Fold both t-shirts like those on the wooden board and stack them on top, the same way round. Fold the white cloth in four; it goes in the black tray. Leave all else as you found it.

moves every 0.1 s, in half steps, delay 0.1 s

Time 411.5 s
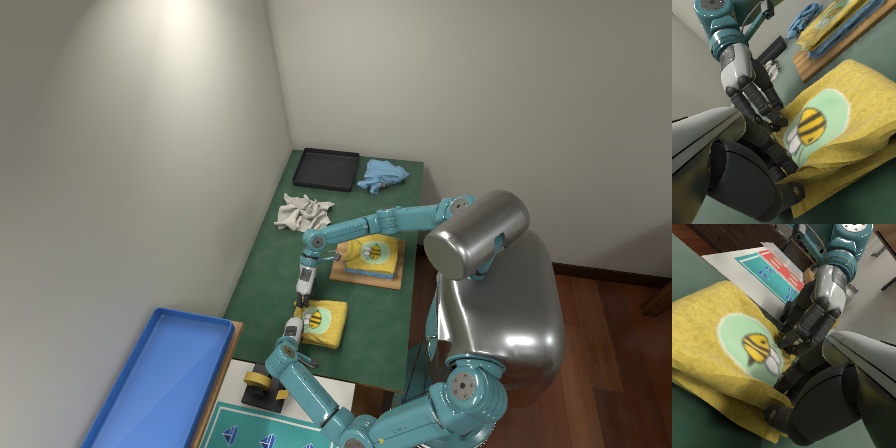C551 R459793394493598482466481408015t515534623i521564625m504565625e534756451 L454793364500598519498519402016t516467623i521437625m504435625e502755283

R500502500497500500500t500493500i500504500m500503500 L500502497503498500500t499507500i500495500m500497500
Rt500499500 Lt500501500
R500500500499500501500 L500500497503500500500i500501500
R499500501499500501500 Li500501500
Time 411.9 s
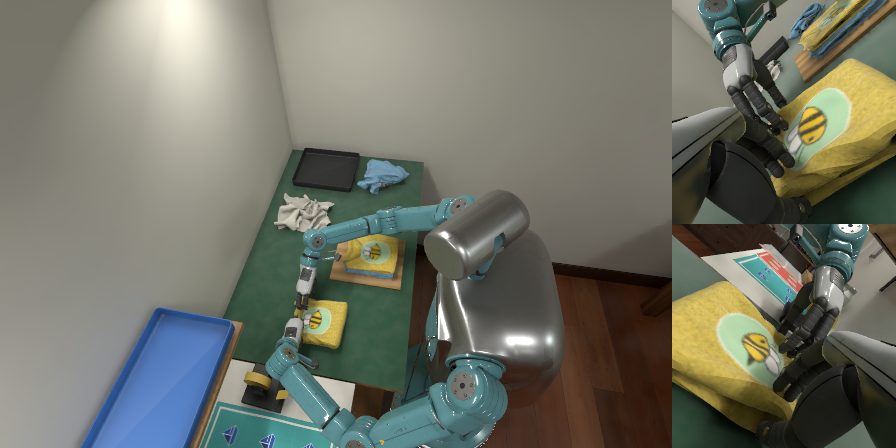C551 R459793394493598481466480408033t515523624i521571625m504571625e534756451 L454793364500598520499520402034t515478624i521429625m504429625e502756282

R500502503
R499500501497500500500 L501502499503500500500
R500500500
R500502500
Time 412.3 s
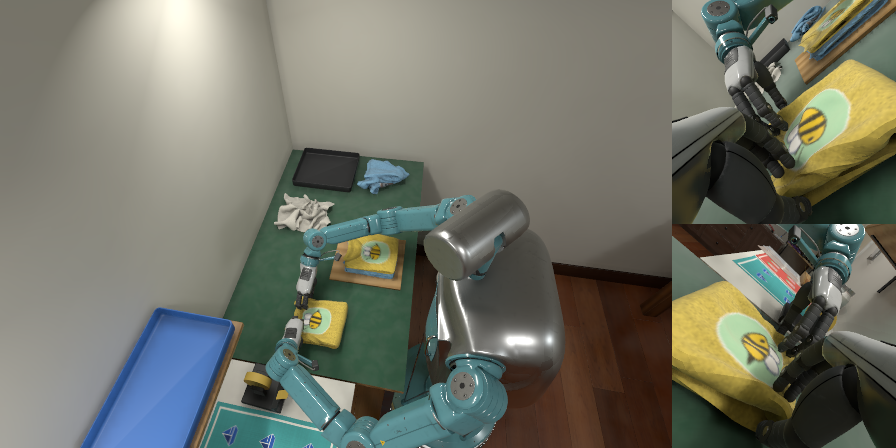C551 R459793394493598479466478409033t515523624i521571625m504571625e535757451 L454793364500598522499522402032t515477624i521430625m504429625e503756282

R500504500 L499504499
R500506500 L499506499
R500506500 L500506500
hold
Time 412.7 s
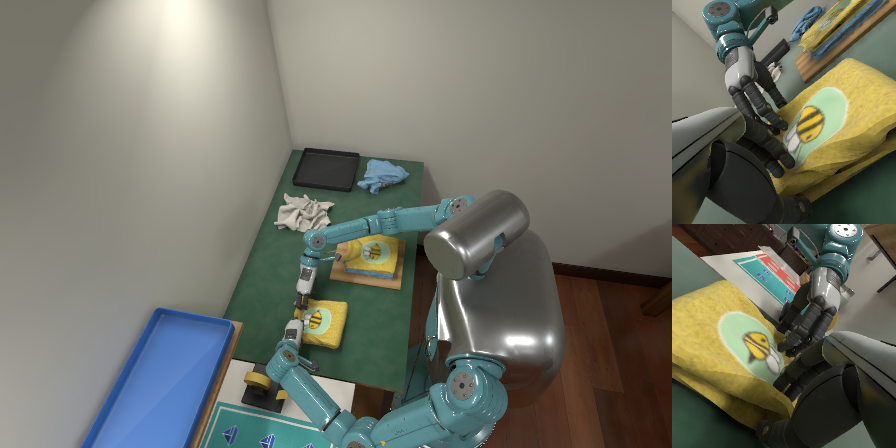C551 R459794394493598479466478409033t515523624i521571625m504571625e535757451 L454794363500598522499522402032t515477624i521430625m504429625e503756282

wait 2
L500502500
R500504500 L500504500
R500506500 L500508503
R500508497 L500508503
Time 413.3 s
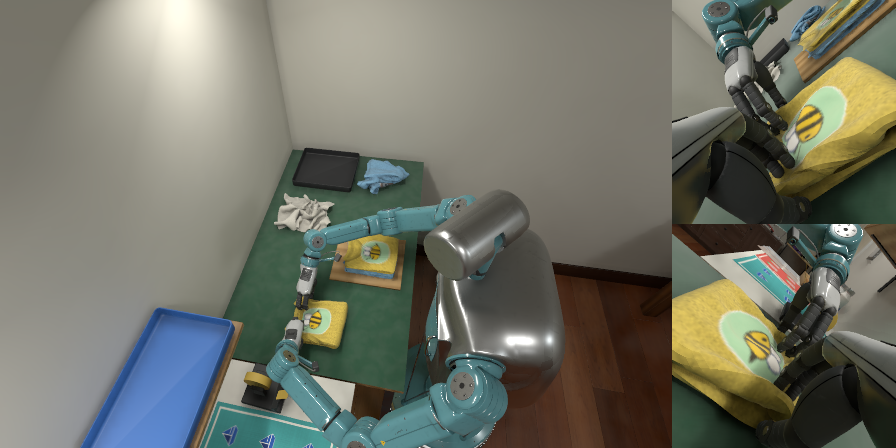C551 R459795394493598479466478409033t515523624i521571625m504571625e535757451 L454795363500598522499522402032t515477624i521430625m504429625e503757282

R500506497 L500510503
R499506499 L499510501
R500506500 L500510503
R499508499
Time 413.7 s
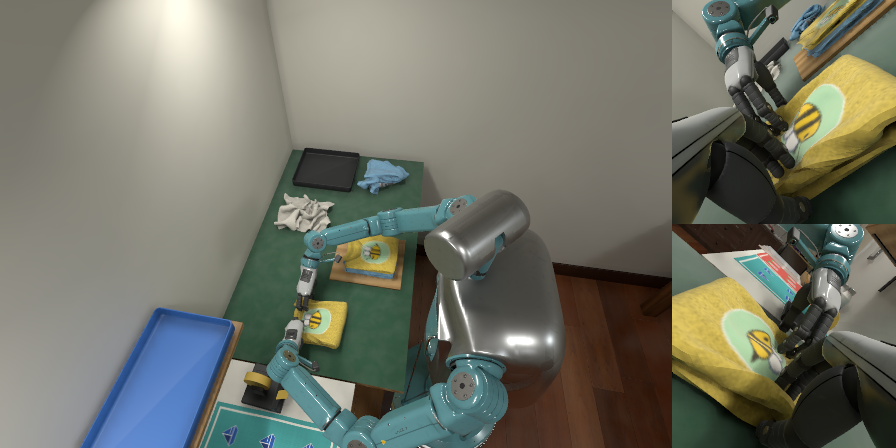C551 R459796394493598479466478409033t515523624i521571625m504571625e535757450 L454796364500598522499522402032t515477624i521430625m504429625e503757283

L501510501
hold
Rt499501500
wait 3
R500510500497500500500i500501500 L501508501503500500500t500499500i500501500m500501500
R499508499496500501500t500506499i500497500m500498500 L500510503504500499500t500492499i500505499m500503499
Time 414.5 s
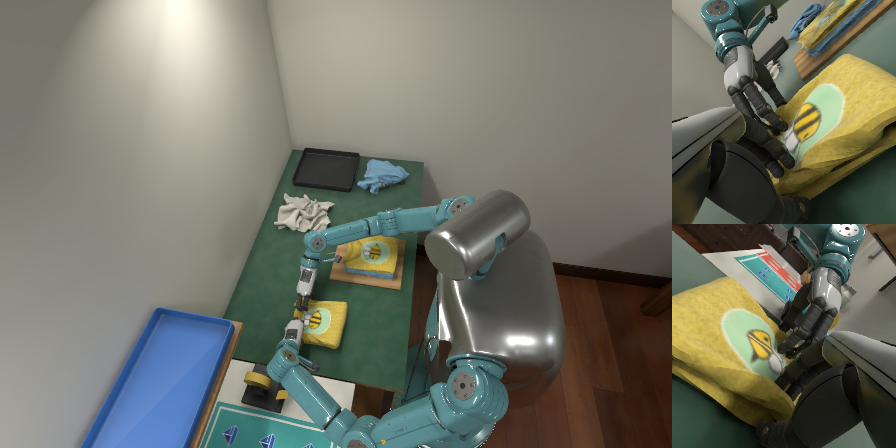C551 R459796394493598480466478409033t515523624i521571625m504571625e535757450 L454796364500598522499522402032t515477624i521430625m504429625e503757283

R499510499496500501500t501516496i500491498m500495498 L500510503506500500500t501484496i500510497m500505498
R499508496496500501500t502529491i499483495m500491497 L501508504506502500500t502474492i499516495m500509497
R500506497494500503500t503532487i499480493m501489496 L501506504506500500500t502477492i499514496m500509498
R499504499494500503500t503522491i499484495m501491498 L500502503506500500500t502480492i499514496m500509498
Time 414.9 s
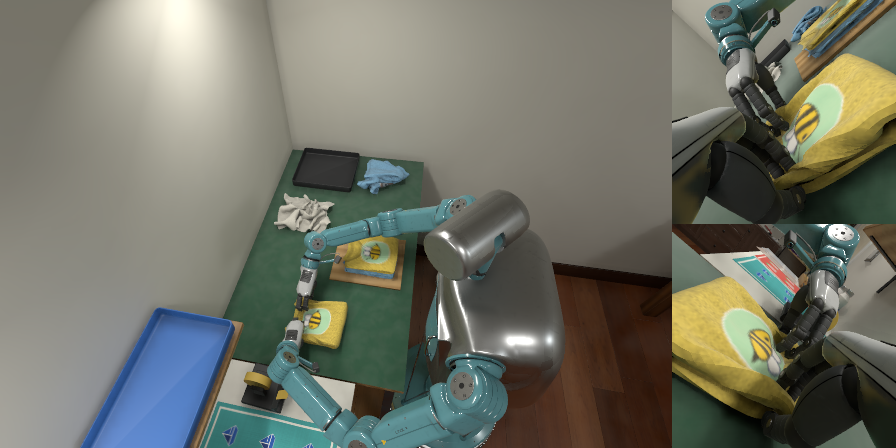C551 R459797393492597477466476409012t516537621i521563623m504566623e535758450 L454797364500597525499525403011t516463621i521439623m504434624e504758283

R499506499496500501500t502516493i500485495m500492498 L500504503504500499500t502484493i500514496m500508498
R499506499496500501500t502515493 L500508503504500499500t502484493
R499508499496500501500t502517492i499484494m500492498 L500508503506500500500i500514495m501507498
R500508497496500501500t502515493i499485495 L500508503t501486495i499513496m501506499
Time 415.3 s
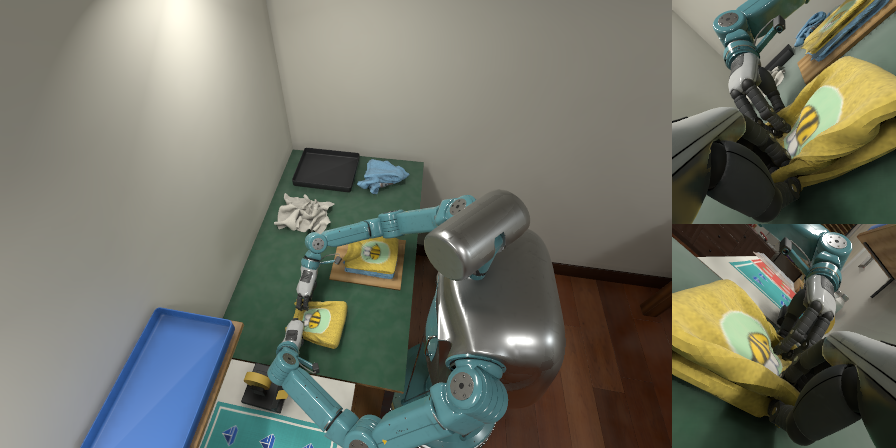C551 R458797393490596473466472410001t516544620i522560623m504561623e536759449 L454797365500596528499528404002t517458620i521442623m504440623e505759283

R500508497t502516493 L500510503503500500500t501485494m500507498
R500508497497500500500m500492498 L501510504503500500500m500506498
R500510497494500500500t502520491i498483493m500491497 L501510504504500499500t502482492i499515494m500508498
R500510497 L501510504504500499500
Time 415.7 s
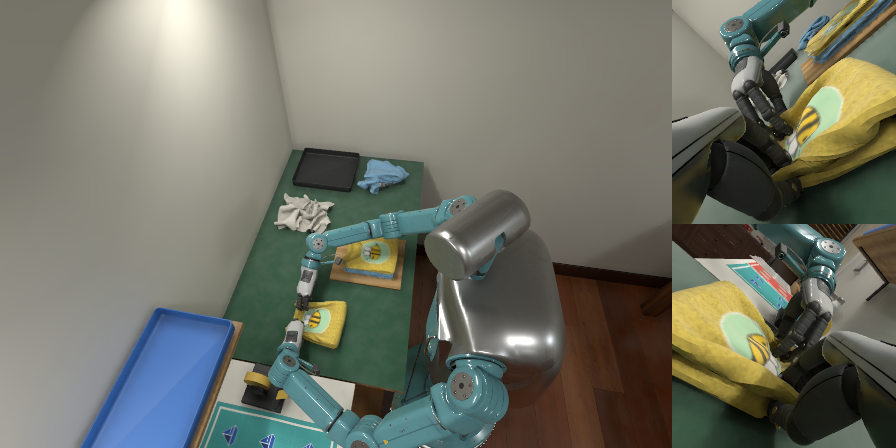C551 R458797392489595471467469411001t516543620i522559624m504560624e536760449 L454797366500595531499531405001t516458621i521442624m504441623e505759283

R500510497497500500500t503522489i499481492m501490496 Lt503477489i500519492m500509497
Rt504523489 L500510503501500499500t503475488i500520491
Ri500480492 Lm501509496
R500508497t503524488m500489495 Lt501474487
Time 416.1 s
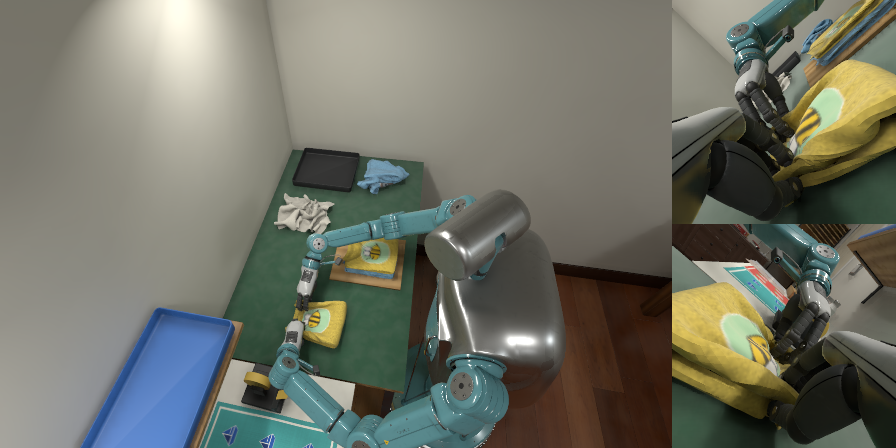C551 R458797392488594468467466412001t517543621i522559624m504559624e537761449 L454797366500594534499534406001t518459621i525443624m504443624e506760283

Ri498479491
Li493519492m500510496
Rt502525487m501488495
Rt502526487i491484493 L503508503i496521491
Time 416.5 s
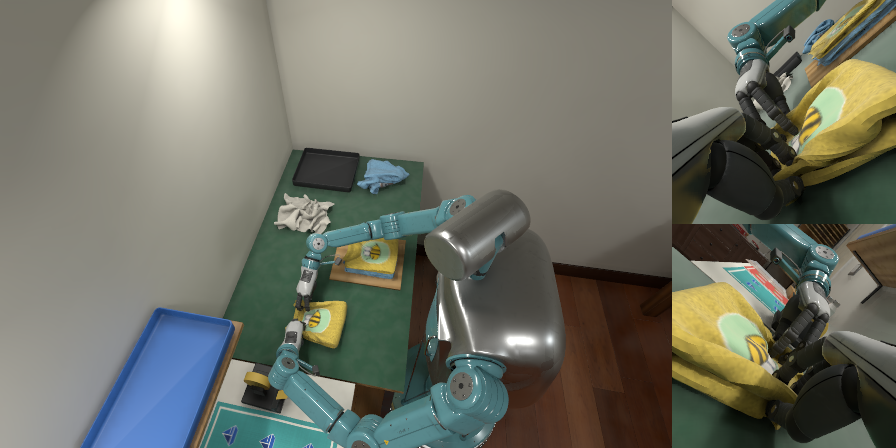C551 R458797392488594468467466412000t518543621i529556624m503559625e537761448 L454797366500594534499534406001t518458621i524442625m505443624e506760284

Lt504474487i502522490
Ri492483492m501488495 Lt505473487m501509496
Rt504527486i496480491 L500510500
R500510500500500500500m501488495 Li497522490m501510496
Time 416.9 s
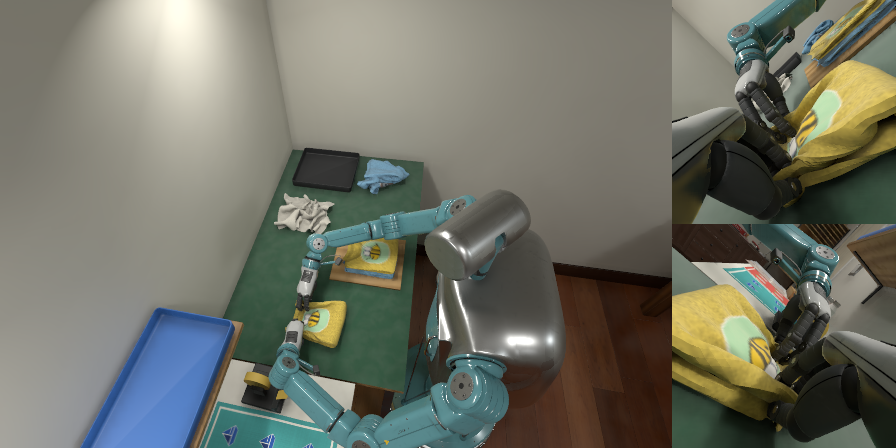C551 R458797392488594468467466412000t515543622i523557624m504558625e537761448 L454797366500594534499534406000t517458622i523442625m504444624e506760284

hold
Ri502479491 Lt502472486
Li499523489m500511495
hold
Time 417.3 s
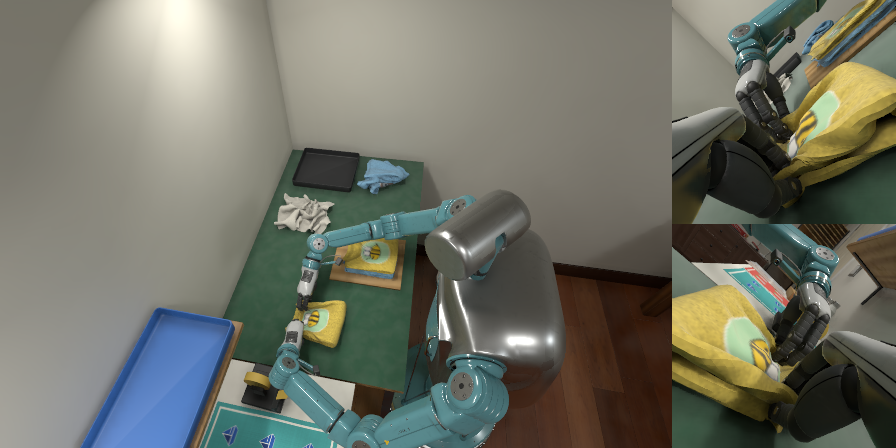C551 R458797391488594468467465412000t515543622i518557624m504557625e537761448 L454797366500594535499535406000t516458622i519442625m505444624e506760283

Rm500488494 Li500524489
Rt503528485
Lt502472485
hold
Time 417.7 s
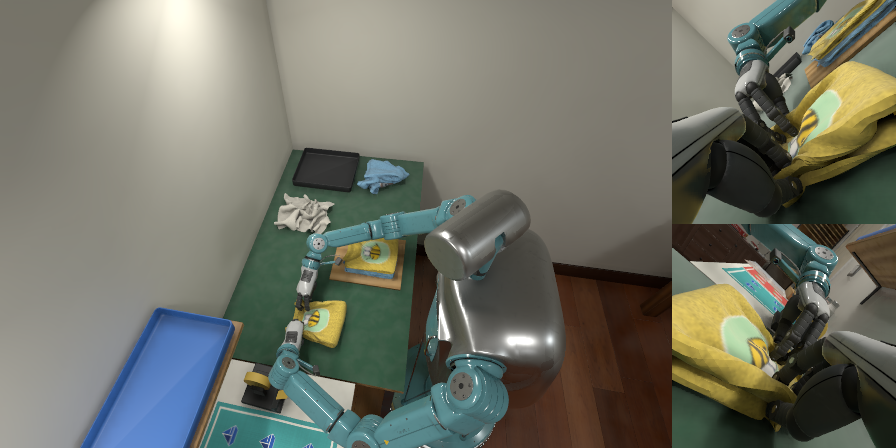C551 R458796392488594468467465412000t517542622i526556624m503557625e537761448 L454797366500594535499535406000t516458622i520442625m505444624e506760283

Rm502488495
hold
hold
hold
Rt503529485
hold
Rm500488494
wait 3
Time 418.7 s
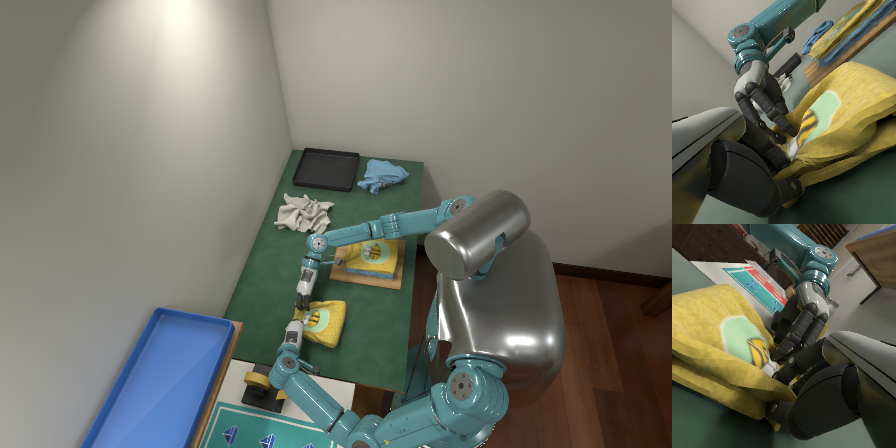C551 R458796392488594468467465412000t517543622i526556625m503557625e537761448 L454797366500594535499535406000t516458622i519442625m505444624e506760283

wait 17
R503506500 L501506501
R503500500 L501500501
R504492499 L503492500
R504484499 L504484499
R504480501i493479491 L504478499
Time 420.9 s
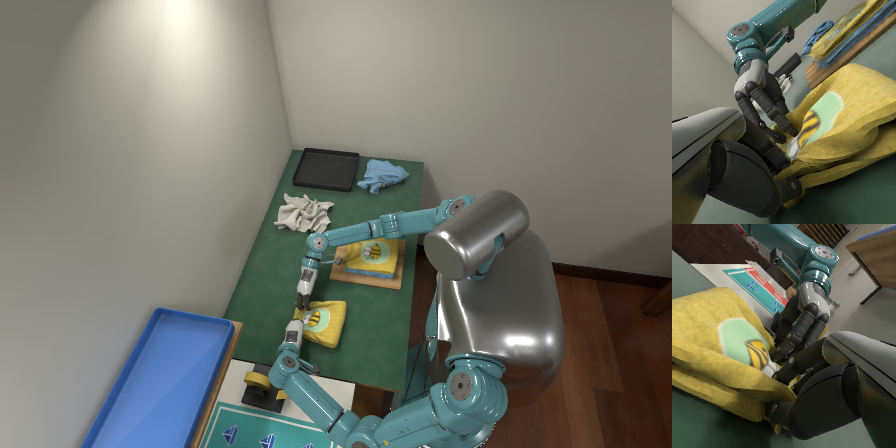C551 R459795391488594468467466412000t517543622i526556625m503557625e537761449 L454796366501594534499534406000t516458622i519442625m505444624e506760283

R503480503 L501478499i501524489
R501480501i494479490m501488494 L501478499
R501482499t504530484i495478489 L501482499m500511495
R501486499t504530484m502488494 L503486500
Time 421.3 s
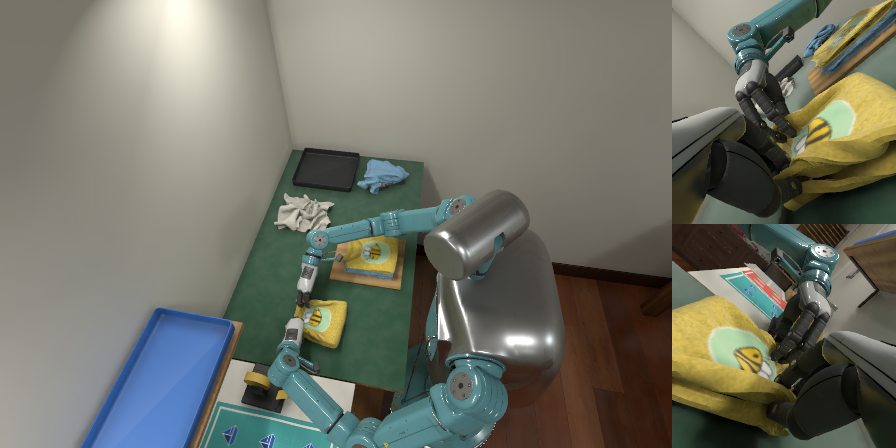C551 R459791392488594468467466412000t515542622i522556625m503556625e537760451 L455791366500594534499534406000t516458622i520442625m505444624e505759281

R501490501 L500490500
R501494501 Lt504471485
R500498500
hold
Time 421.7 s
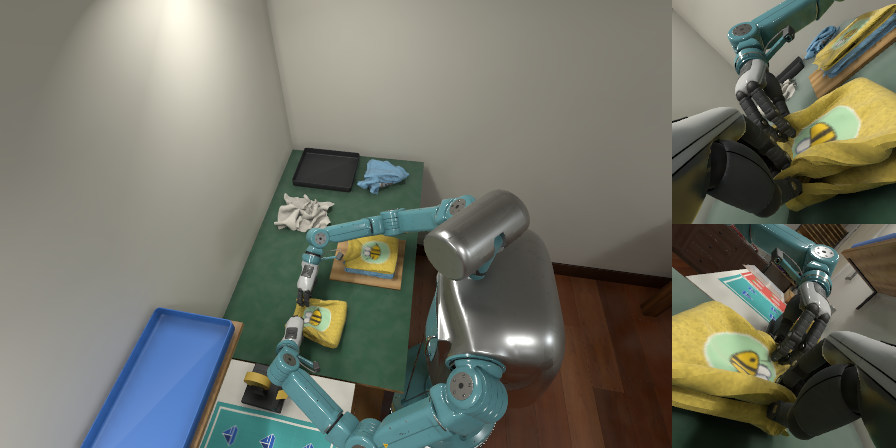C551 R459789392488594468467466412000t515543623i521556625m505556625e537759451 L455789366501594534499534406000t516458622i520442625m504444625e505758281

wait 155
R503492500500500503500 L504492499501500504500
R506484500500498506500 L506482497501500507500
R510474501501498510500 L507474496501500510500
R513468501503500511500 L508468497501500510500
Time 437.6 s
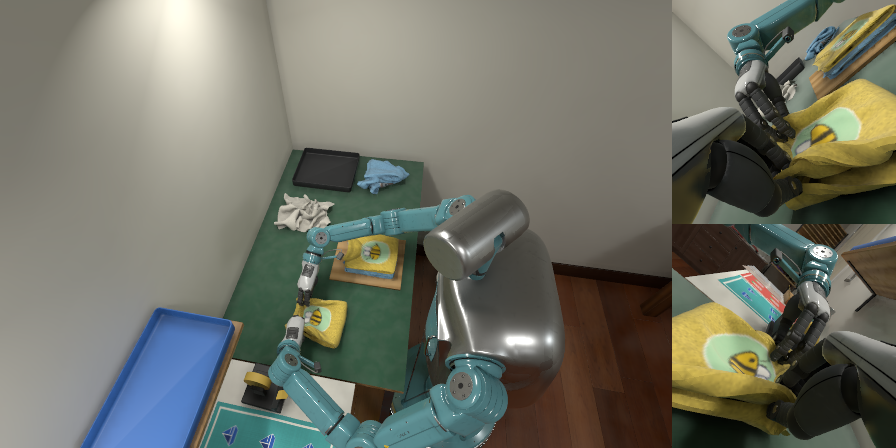C551 R460787392487594468468465412000t515543623i521556625m505556625e538759452 L456788366498594534498534406000t516458622i520442625m504444625e505758280

R513466501503500511500 L511466497503500511500
R514468500503500511500 L513466496503500511500
R516468498500500511500 L514466494503500511500
R516466498500500511500 L514466494503500511500
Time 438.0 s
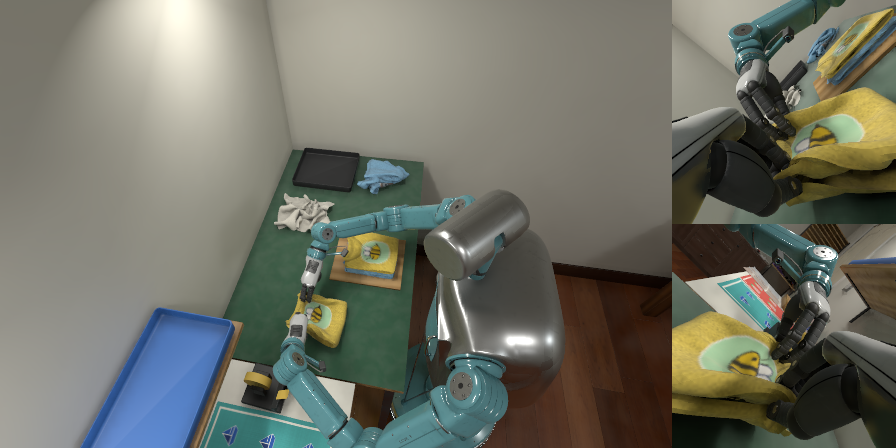C551 R462781392479593470471465411000t515543623i521556625m505556625e541759456 L458781365491593536495535407000t516458622i520442625m504444625e506758276

R516466498503498511500 L516468496503500511500
R517468497503498511500 L516470496501500510500
R517472497501500510500 L517472497501500510500
R517476497500500508500 L517474497503500508500
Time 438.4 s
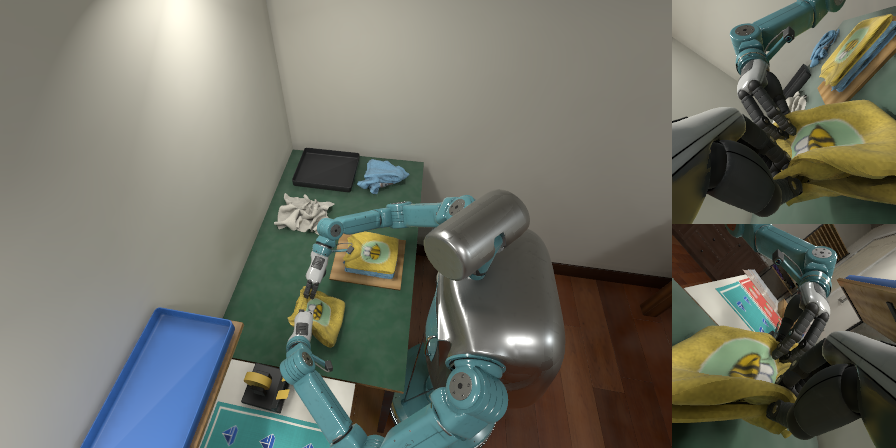C551 R465774391471591471474463411000t515543623i521556625m505556625e543758459 L460774364483591537493536407000t516458622i520442625m504444625e508757271

R513480499501500507500 L514480497501500507500
R510486499501500504500 L508484497501500504500
R506492500500500503500 L504492499
L501498499
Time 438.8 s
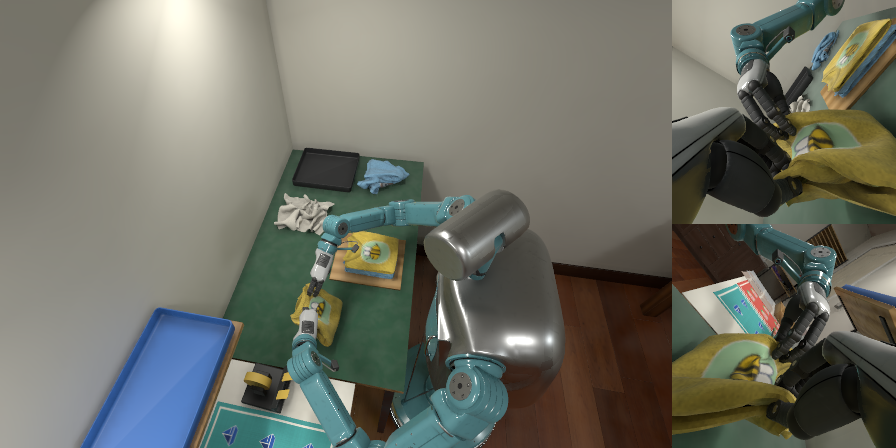C551 R468769391466590472476463410000t515543623i521556625m505556625e545758461 L463769364478590538491537408000t516458622i520442625m504444625e509757269

hold
hold
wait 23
R503488500 L504488499
R508476500 L508476497
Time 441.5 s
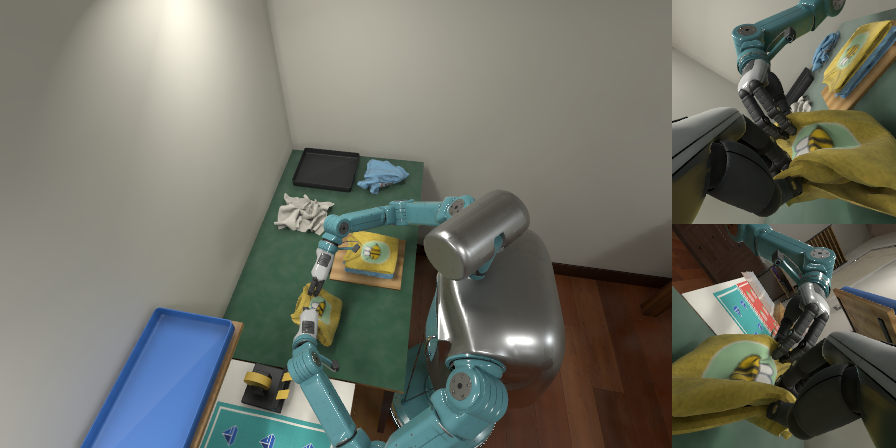C551 R468769391466590471476462410000t515543623i521556625m505556625e546758461 L463769364478590538491537408000t516458622i520442625m504444625e509757269

R513462499 L511462494
R516454498 L514454494
R514450497501500499500 L516450496500502500500m501512494
R514450497 L514450497
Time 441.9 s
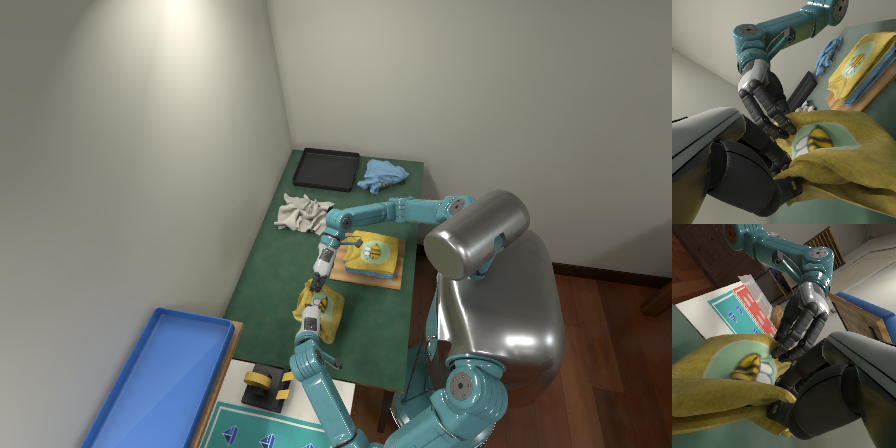C551 R471761391466590472476463410000t515543623i521556625m505556625e545756463 L466761363478590538491537408000t516458622i520442625m504444625e507754267

R513452499 L511452497i500525488
R511456497 L510456499
R507466499 L507468499
R506476500 L504476499
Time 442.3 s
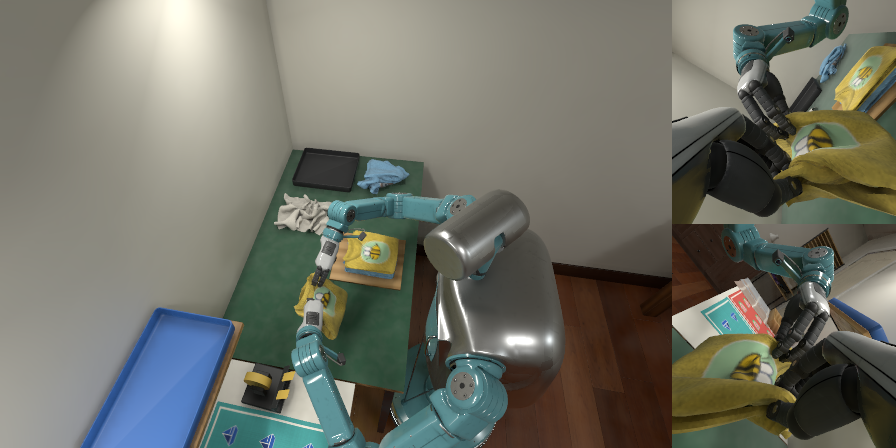C551 R473751390466590472476463410000t515543623i521556625m505556625e542752464 L468751362478590539490537408000t516458622i520442625m503444625e505751267

L503488497
L501494499
R500500500
hold
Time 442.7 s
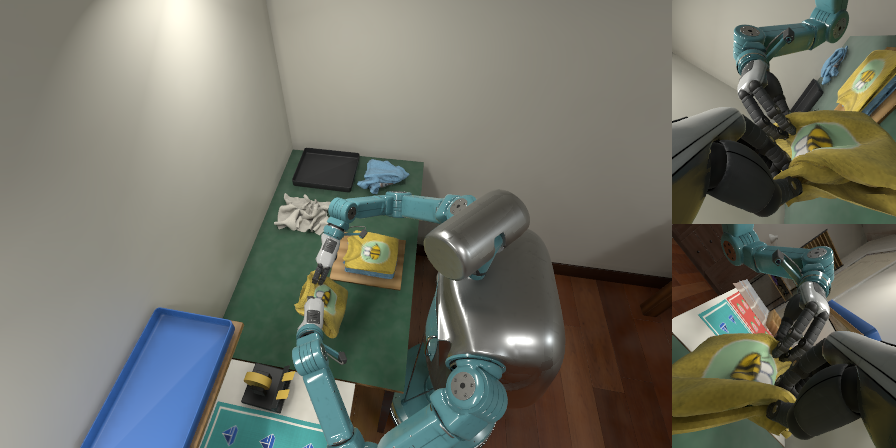C551 R474749390466590472476463410000t515543623i521556625m505556625e541751464 L469749362478590539490537408000t516458622i520442625m503444625e504749267

hold
hold
hold
hold
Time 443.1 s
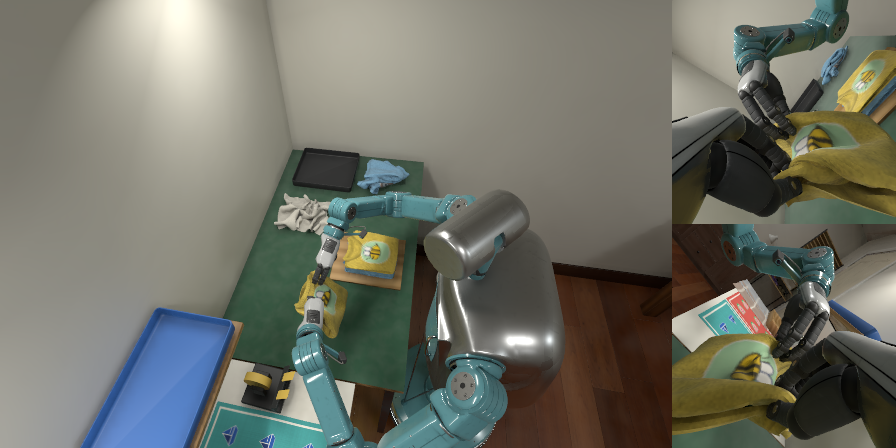C551 R474749390466590472476463410000t515543623i521556625m505556625e541751464 L469749362478590539490537408000t516458622i520442625m503444625e504749267

B499497500
B496490500
L501500501 B492479500
B489468500
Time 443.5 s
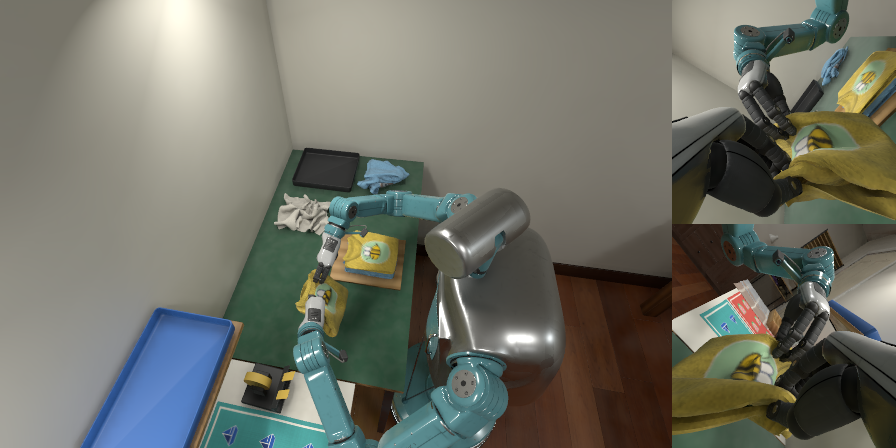C551 R475749392467590472476463410000t515543623i521556625m505556625e542751466 L470749364479590539490538408000t516458622i520442625m503444625e505749269

B485458500
B483451500
B481445500
B479441500
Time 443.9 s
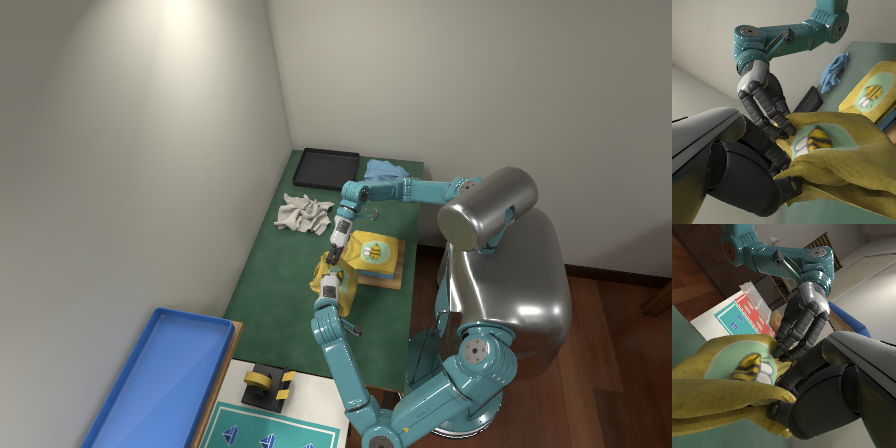C551 R486749410466590472476463410000t515543623i521556625m505556625e551751482 L481749382478590539490537408000t516458622i520442625m503444625e514749285

B479439500
B479440500
B480442501
B481447501
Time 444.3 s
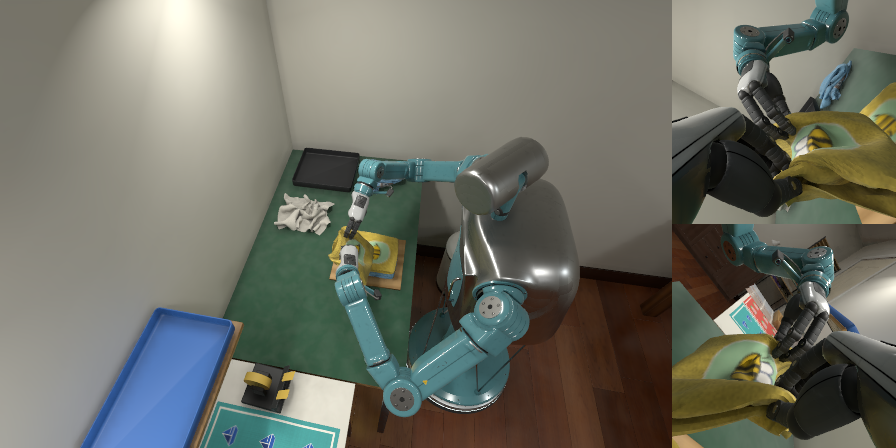C551 R500749435466590472476463410000t515543623i521556625m505556625e565751506 L495749407478590539490537408000t516458622i520442625m503444625e528749309

B484453500
B487462500
B490471500
B493481500
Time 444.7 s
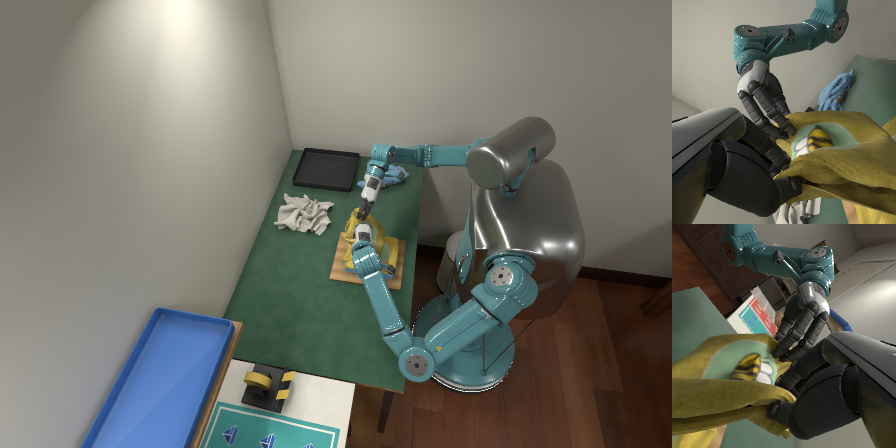C551 R510749453466590472476463410000t515543623i521556625m505556625e576751526 L505749425478590538490537408000t516458622i520442625m503444625e539749328

hold
hold
hold
hold
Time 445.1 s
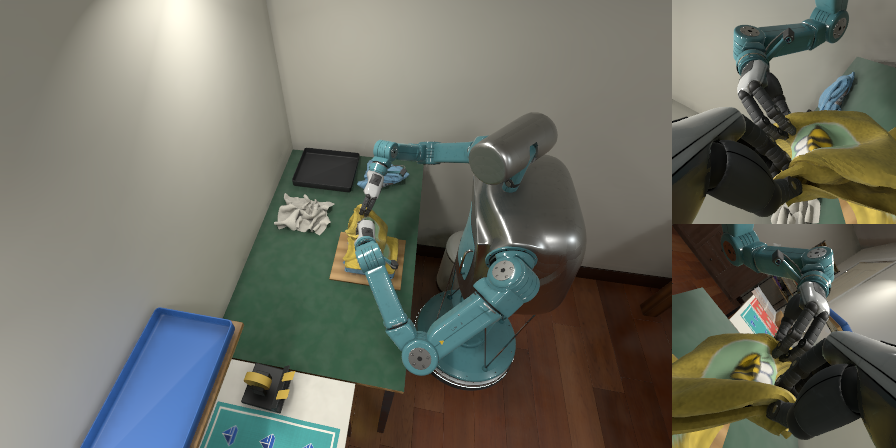C551 R511749456466590472476463410000t515543623i521556625m505556625e579751530 L507749428478590539490537408000t516458622i520442625m503444625e542749333

hold
hold
hold
R500500500
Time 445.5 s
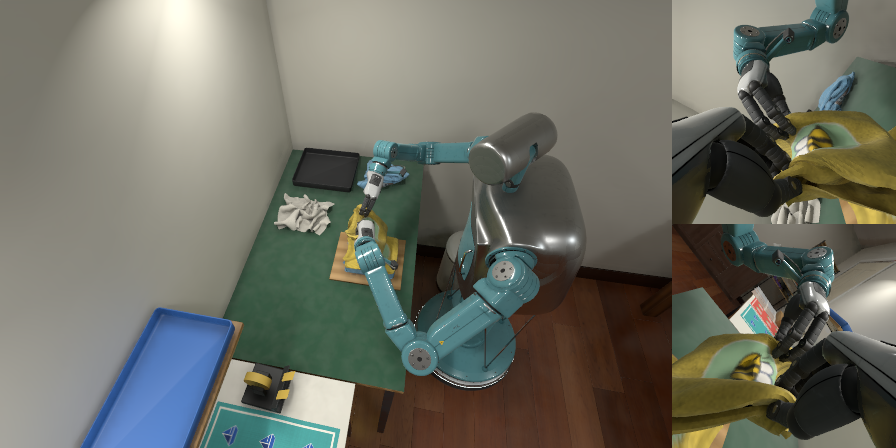C551 R512749456466590472476463410000t515543623i521556625m505556625e579751530 L507749428478590539490537408000t516458622i520442625m503444625e542749333

hold
hold
hold
hold
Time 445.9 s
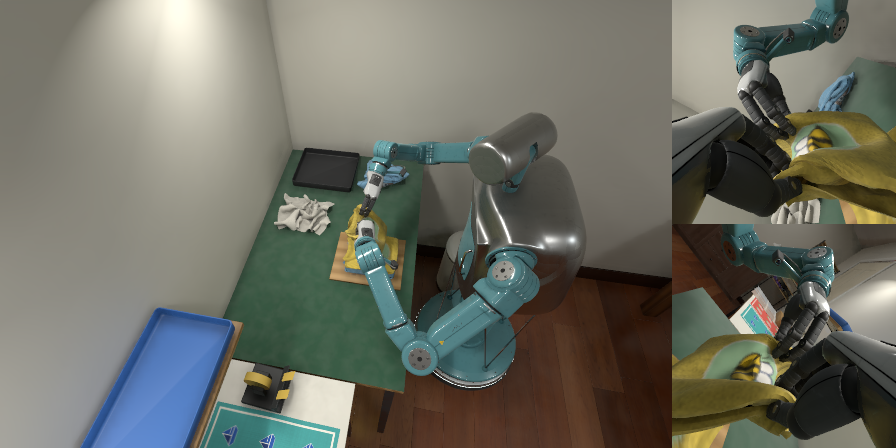C551 R512749456466590472476463410000t515543623i521556625m505556625e579751530 L507749428478590539490537408000t516458622i520442625m503444625e542749333

hold
hold
hold
hold
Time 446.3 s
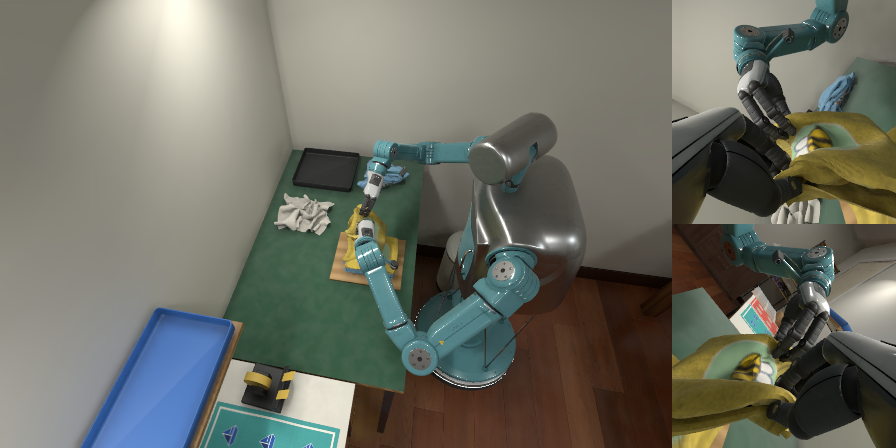C551 R512749456466590472476463410000t515543623i521556625m505556625e579751530 L507749428478590539490537408000t516458622i520442625m503444625e542749333

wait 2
R508500500 L508500500
R518502498 L518502498
R528504497 L525504497
R531506497 L530506496
R531508497 L531508497
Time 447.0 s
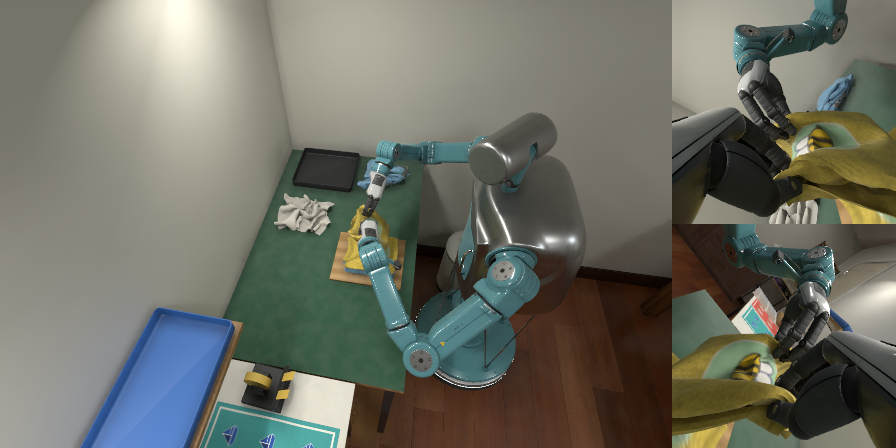C551 R515749455466590472476463410000t515543623i521556625m505556625e581751531 L510749428478590539490537408000t516458622i520442625m503444625e543750332

R530510498 L528510497
R525512497 L525514497
R523514497 L523514497
R520518497 L520518497
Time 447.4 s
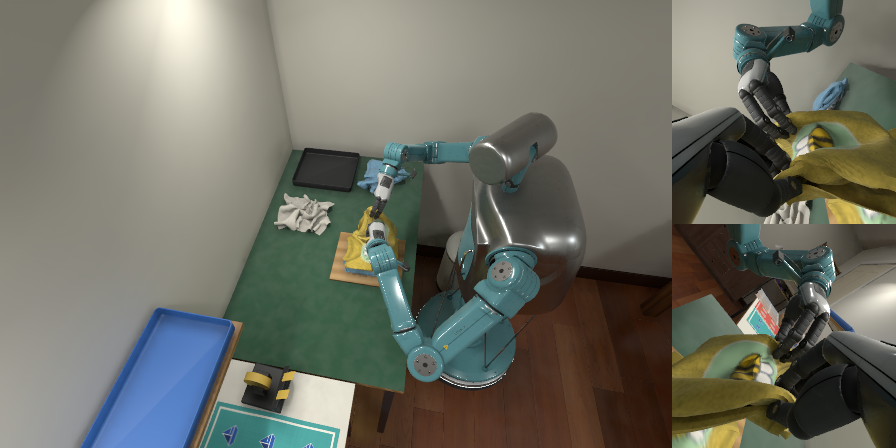C551 R521752455466590472476463410000t515543623i521556625m505556625e585753533 L516752427478590539490537408000t516458622i520442625m503444625e546752329

R517520497 L516522496
R513526499 L511526497
R510530499 L510528499500498500500
R503530500 L503530500499498499500
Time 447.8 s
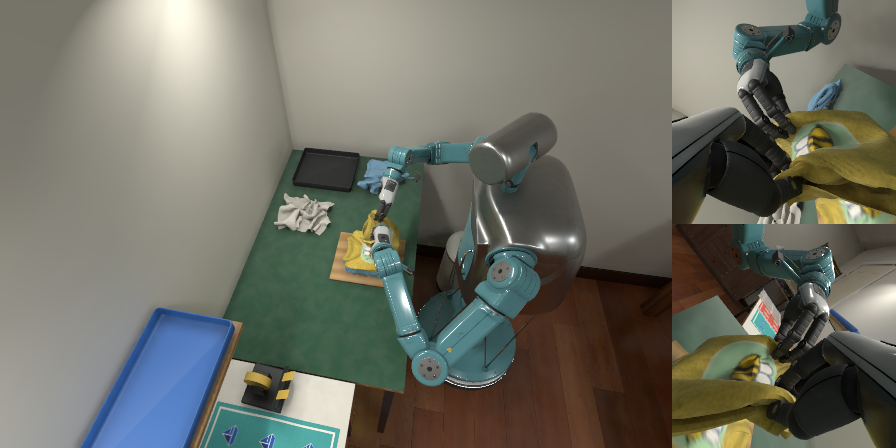C551 R524756454466590472476463410000t515543623i521556625m505556625e589755534 L519756426478590539490537408000t516458622i520442625m503444625e549754327

R494526503500500497500 L494526500499500496500
R484524504499500496500 L483524503
R479524504499500496500 L479524504500500494500
R477524503500500494500 L479522504499500493500
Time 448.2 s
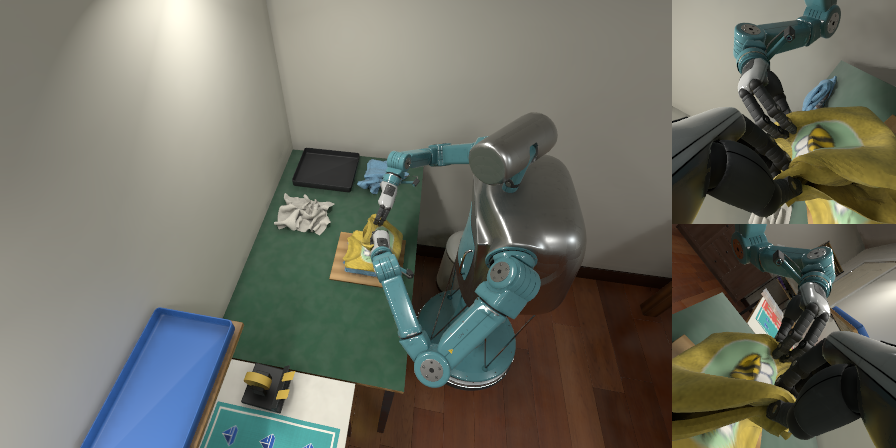C551 R524762455468590472475463410000t515543623i521556625m505556625e591757534 L518762427480590538491537407000t516458622i520442625m503444625e550756327

R479522504500500494500 L477522503497500494500
R479522504500502494500 L479522504497500494500
R480522506501502493500 L482524504497500494500
R482520504501500493500 L482520504499498496500
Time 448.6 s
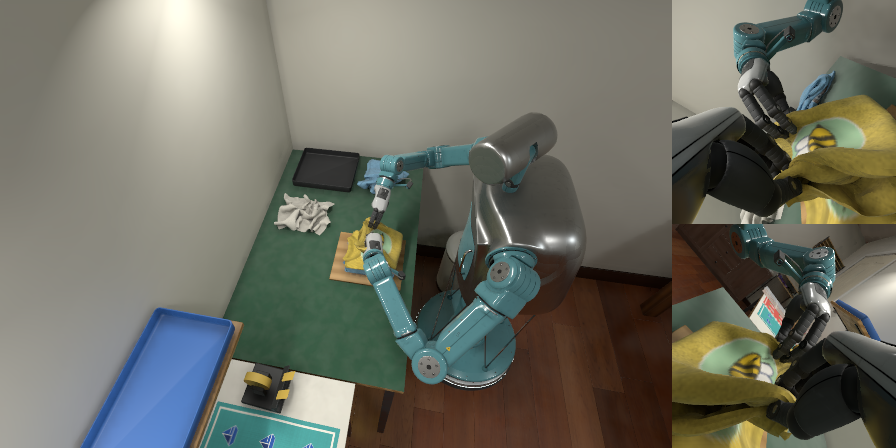C551 R519767455471591471474464411000t515543623i521556625m505556625e589758532 L514767427484592537493536407000t516458622i520442625m503444625e549756329

R483518503500500494500 L482518502499498496500
R487514501 L486514500
R490510501500500497500 L490510501497500497500
hold
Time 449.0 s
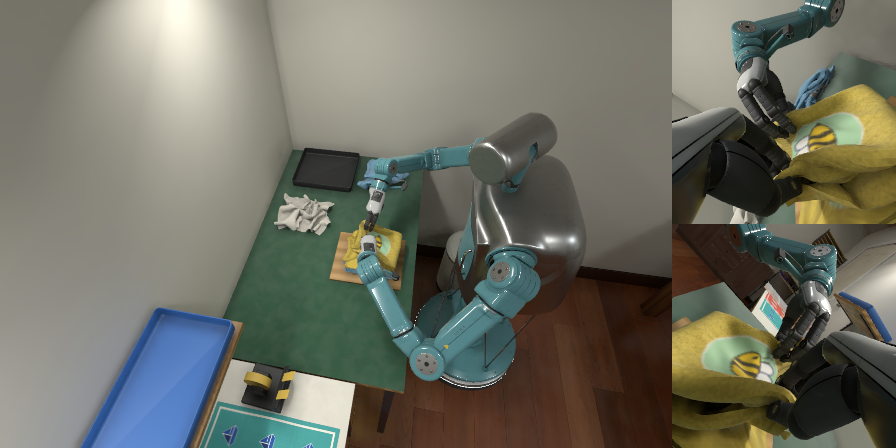C551 R516771456475593472472465411000t515543623i521556625m505556625e587758530 L511771428487593536495535407000t516458622i520442625m503444625e549757331

R499502501
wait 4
L499500499
hold
hold
hold
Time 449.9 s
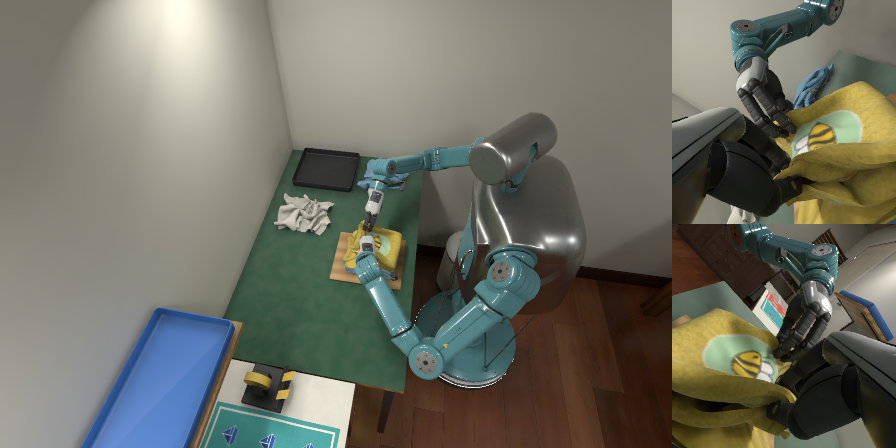C551 R515771456476593472472465411000t515543623i521556625m505556625e587758529 L510771428488593535495534406000t516458622i520442625m503444625e548757332

R496504501501500499500 L497504500
R493508501 L493508501499500499500
R489514503501500496500 L490514501497500494500
R487516501501502493500 L487518501497500494500
R486518503501502493500 L486520503497500494500
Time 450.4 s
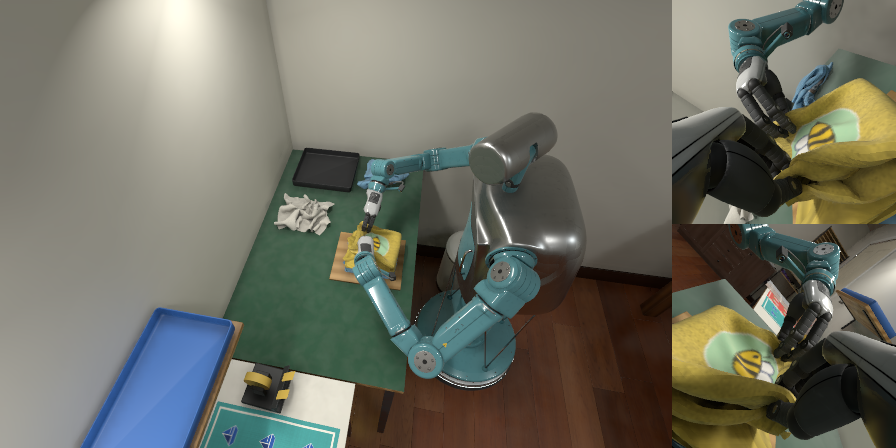C551 R514773456477593472471466410000t515543623i521556625m505556625e586758529 L509773428489593534495534406000t516458622i520442625m503444625e548757333

R486520503501500493500 L486520503496500496500
R487520504501500493500 L489520503494498494500
R489520503501500493500 L487520501494498494500
R489520503503500491500 L487520501496500493500
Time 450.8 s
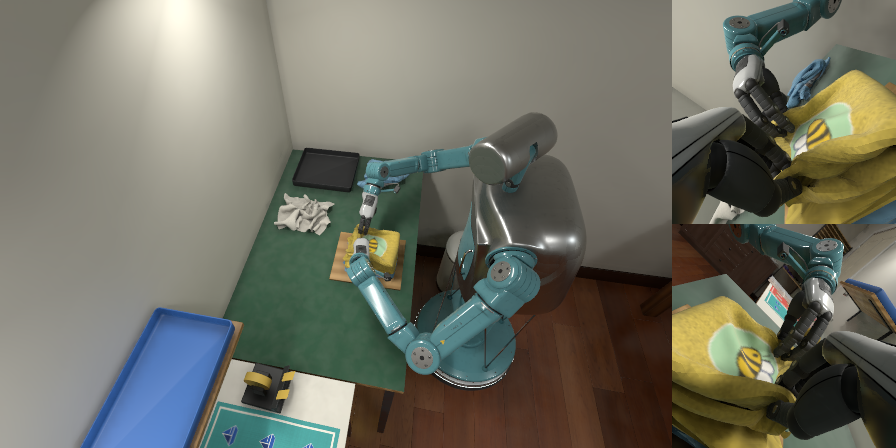C551 R511777457482595473469469410000t515543623i521556625m505556625e583758527 L506777429493595531497531405000t516458622i520442625m503444625e546757336

R489520503503500491500 L489520503496500493500
R490520501503500491500 L490518501496500493500
R490518501503500494500 L493516501494500494500
R493514501501502496500 L493514501496500496500
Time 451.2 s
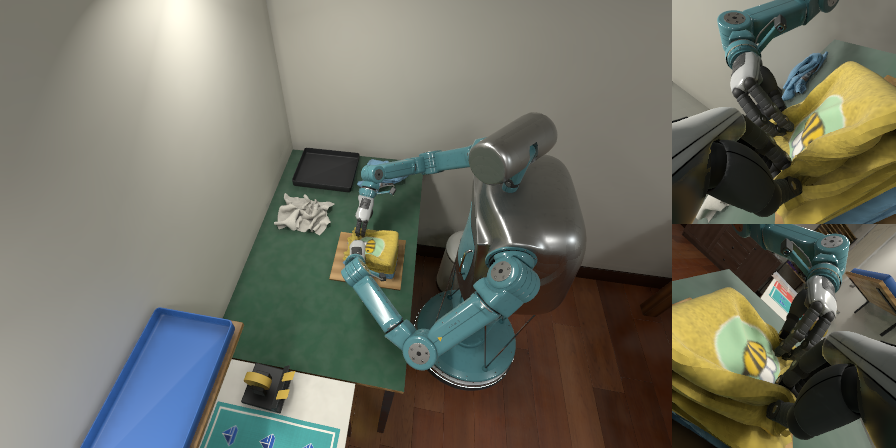C551 R509781457488596475467472410000t515543623i521556625m505556625e581758525 L504781429498596528498528404000t516458622i520442625m503444625e545757339

R496510501501502496500 L493510501
R497508500 L497506500499498499500
hold
hold
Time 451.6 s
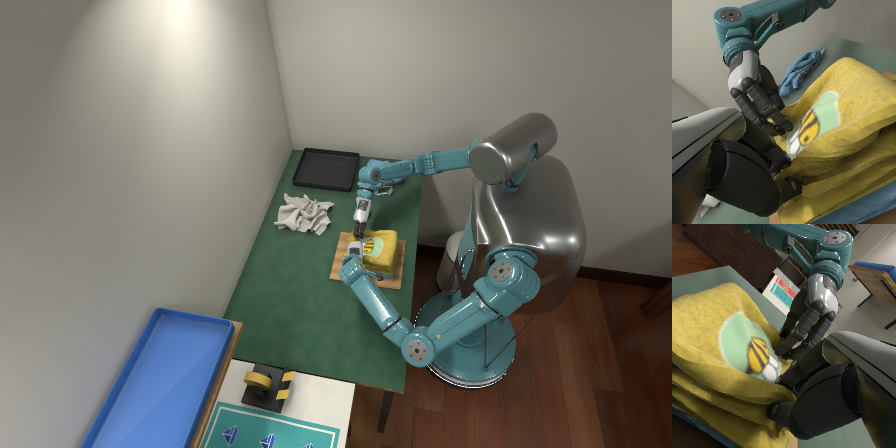C551 R508783457491597476466474410000t515543623i521556625m505556625e580758524 L503783429500596526499526404000t516458622i520442625m503444625e544757340

L499502499500500500500
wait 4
R501502504t504527486i498479490m500489494 L499500496t503474487i500523490m501511495
R501502507t502514494i499488495m500494497 L499498493t501487495i501514495m501505498
R501502507t500496500i499501499m499503499 L499498493t500504501i501501499m501497500
